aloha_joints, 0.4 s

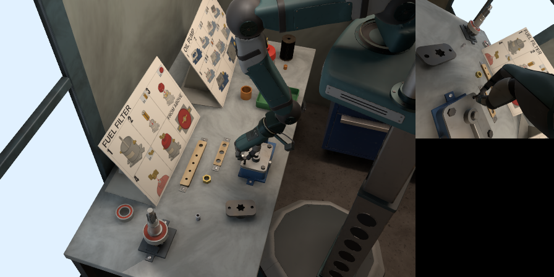R joints -35 90 119 -67 -11, 317 191 94, 9 -7 -99, 73 69 2, 1, tips 15 36 124, 16 60 125, 7 45 62. Torso joints 981. Camera -69 938 1207, 37 -52 -77, -83 -56 -2
[-0.613, 1.566, 2.076, -1.177, -0.184, 0.01, 0.015, 0.036, 0.124, 0.016, 0.060, 0.125, 0.007, 0.045, 0.062, 0.981]

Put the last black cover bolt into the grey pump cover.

[-0.613, 1.582, 2.060, -1.176, -0.184, 0.00, 0.016, 0.046, 0.121, 0.017, 0.050, 0.122, 0.006, 0.045, 0.062, 0.982]
